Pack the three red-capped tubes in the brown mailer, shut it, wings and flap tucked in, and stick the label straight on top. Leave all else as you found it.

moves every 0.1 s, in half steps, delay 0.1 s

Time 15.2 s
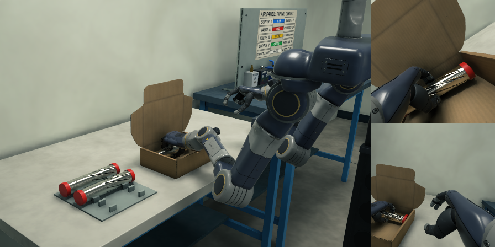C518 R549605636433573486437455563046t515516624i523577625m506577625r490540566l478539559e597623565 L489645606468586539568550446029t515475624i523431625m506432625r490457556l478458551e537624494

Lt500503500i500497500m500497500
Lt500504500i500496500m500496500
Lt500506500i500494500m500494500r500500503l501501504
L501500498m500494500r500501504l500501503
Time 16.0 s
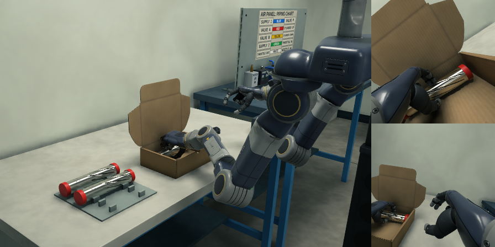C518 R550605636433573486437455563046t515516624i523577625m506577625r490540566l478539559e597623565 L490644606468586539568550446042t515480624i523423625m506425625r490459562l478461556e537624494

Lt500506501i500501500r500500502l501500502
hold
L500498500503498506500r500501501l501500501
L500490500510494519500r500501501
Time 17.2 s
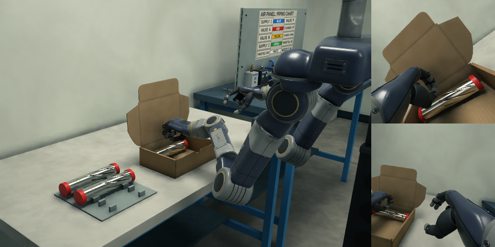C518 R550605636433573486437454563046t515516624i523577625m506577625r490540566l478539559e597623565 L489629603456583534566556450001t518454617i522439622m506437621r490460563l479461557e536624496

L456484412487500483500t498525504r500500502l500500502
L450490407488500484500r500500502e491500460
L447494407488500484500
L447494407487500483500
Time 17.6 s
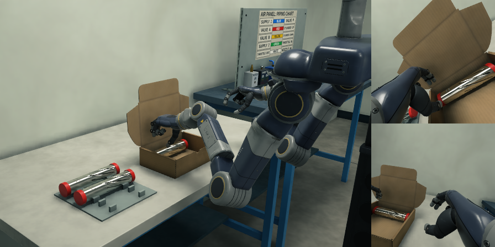C518 R549605636433573486437454563046t515516624i523577625m506577625r490540566l478539559e597623565 L479624582470592524573539443053t515487624i524419625m507419625r490460566l479461559e534624487

L449494408487500483500
L448494410487500486500
L445498411487500486500
L441506413489500487500
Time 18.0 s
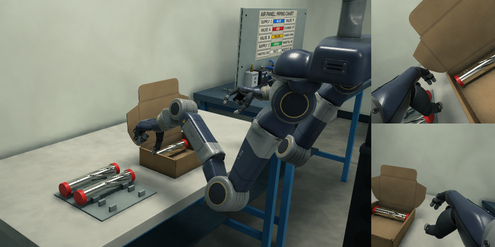C518 R549605636433573486437455563046t515516624i523577625m506577625r490540566l478539559e597623565 L469624564480597516576526441054t515488624i524419625m507419625r490460566l479461559e531623482

L439514417492500491500e480486470
L436522422495500493500e483488469
L432524425496500495500e484488475
L434526426496500495500e482486478
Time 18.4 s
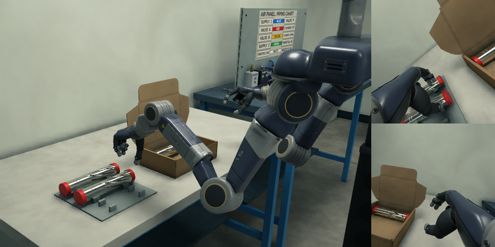C518 R549605636433573486437455563046t515516624i523577625m506577625r490540566l478539559e597623565 L455627546488599510578516439054t515488624i524419625m507419625r490460566l479461559e527620476

L441522434496500495500
L456518447
L473510466498498499500
L489502487
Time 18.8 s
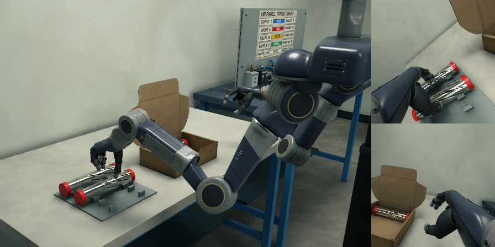C518 R549605636433573486437455563046t515516624i523577625m506577625r490540566l478539559e597623565 L442632531492599507578511438054t515488624i524419625m507419625r490460566l479461559e524617472

hold
hold
hold
hold
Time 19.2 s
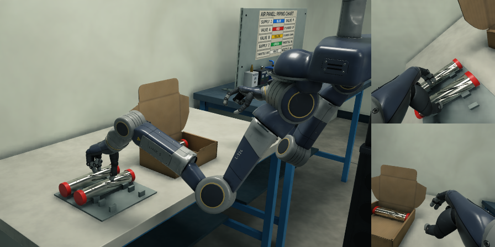C518 R549605636433573486437455563046t515516624i523577625m506577625r490540566l478539559e597623565 L440633530492599507578511439054t515488624i524419625m507419625r490460566l479461559e523617472

hold
L504500500
hold
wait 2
L502512501
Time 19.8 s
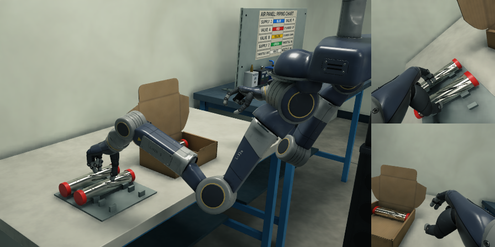C518 R549605636433573486437455563046t515516624i523577625m506577625r490540566l478539559e597623565 L441633530492599507578511439054t515488624i524419625m507419625r490460566l479461559e524617472

L503526499
L503534499
L503536499t500495500i500504500m500504500
L503532499t500494500i500505500m500505500
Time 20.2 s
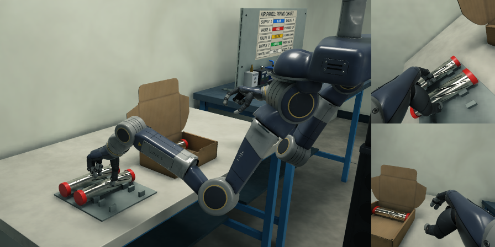C518 R549605636433573486437455563046t515516624i523577625m506577625r490540566l478539559e597623565 L441638530492599507578511439054t515488624i524419625m507419625r490460566l479461559e526619472

L503524499i500505500m500505500
L503512499t500496500i500505500m500505500
Lt500497500i500505500m500505500
Lt500497500i500505500m500505500
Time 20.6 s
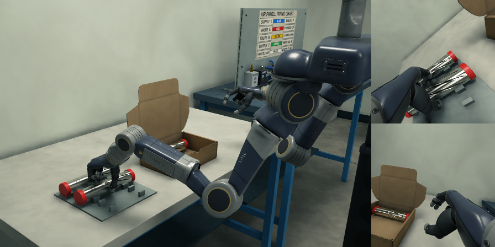C518 R549605636433573486437455563046t515516624i523577625m506577625r490540566l478539559e597623565 L441644530492599507578511439042t515482624i524425625m506425625r490460566l479461559e528620472

L502498501t500500501i500505500m500505500
Li499500500m500501500
Lt501487498i499505499m500505498r500500498l500500499
Lt502473493i498510497m499510496r500500497l500500497
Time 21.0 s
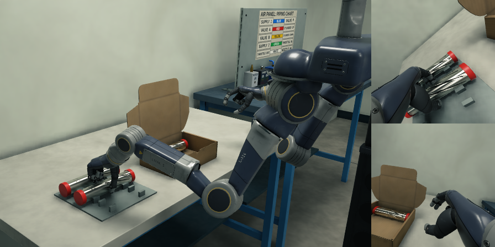C518 R549605636433573486437455563046t515516624i523577625m506577625r490540566l478539559e597623565 L441644530492599507578511439038t515482625i524429625m507429625r490460566l479461559e528620472

Lt503465488i498516496m499515494
Lt503467489r500500497l501499497
Lt504466488i499517495m500517494r500500497l501499498
L500482500l501499498
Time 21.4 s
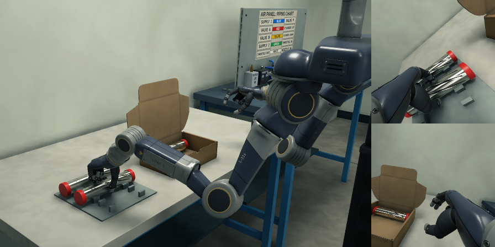C518 R549605636433573486437455563046t515516624i523577625m506577625r490540566l478539559e597623565 L441644530492599507578510439034t515478624i523430625m506429625r490460563l479460556e528620472

L500458500r500500497l500500498
L508436507500500500500
L523426516498500499500t503467488r500499497l500500498
L541434533497502498500
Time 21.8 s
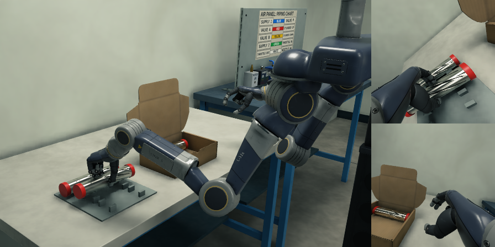C518 R549605636433573486437455563046t515516624i523577625m506577625r490540566l478539559e597623565 L441637530492599507579510439034t515478624i524430625m507429625r490460560l479460554e526619472

L560452553494502494500e483490513
L573466565493500492500m498517494r500499498l500499498e485492519
L576468569493500492500e484492528
L575474570495500493500e486492533
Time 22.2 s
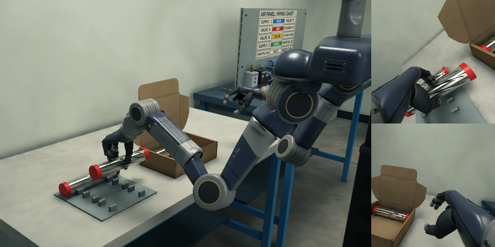C518 R549605636433573486437455563046t515516624i523577625m506577625r490540566l478539559e597623565 L453627541496600503578505438034t515478624i524430625m507429625r490459557l479459552e522617475

L576480573495500493500r499498499e486490536
L576488573495500493500e488490541
L573492574494500494500e489490544
L572496576496500495500e489488547
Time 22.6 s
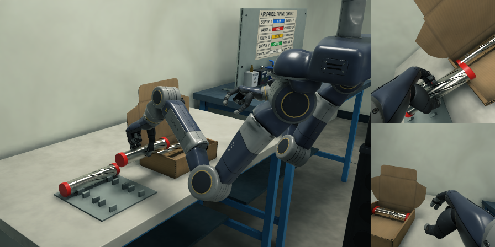C518 R549605636433573486437455563046t515516624i523577625m506577625r490540566l478539559e597623565 L470623557502600499579498438034t515478624i524430625m506430625r490457556l478458551e520615484

L572498576497500494500
L572498576497500494500
L572496576497502494500
L572496576496502495500
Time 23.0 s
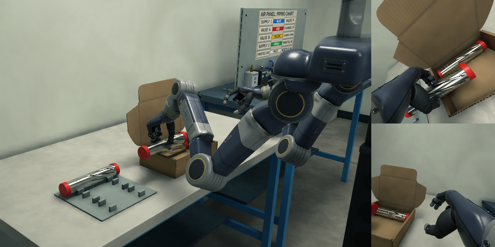C518 R549605636433573486437455563046t515516624i523577625m506577625r490540566l478539559e597623565 L486624574506600496578493438034t515478624i524430625m506430625r490457556l478458551e519612495

L570496575496500495500
L563496563496500495500
L548496548498500496500e501480542
L530496529499500497500e500486525
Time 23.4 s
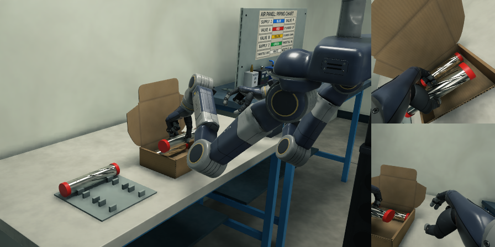C518 R549605636433573486437455563046t515516624i523577625m506577625r490540566l478539559e597623565 L501624590510599492578487438034t515478624i524430625m506430625r490457556l478458551e519608509

Le500494509
hold
hold
hold
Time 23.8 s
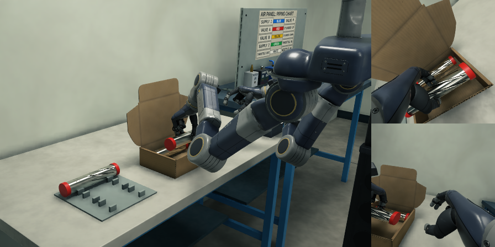C518 R549605636433573486437455563046t515516624i523577625m506577625r490540566l478539559e597623565 L505624594511599491578486438034t515478624i524430625m506430625r490457556l478458551e520606512

hold
hold
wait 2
L502518497
L502544497
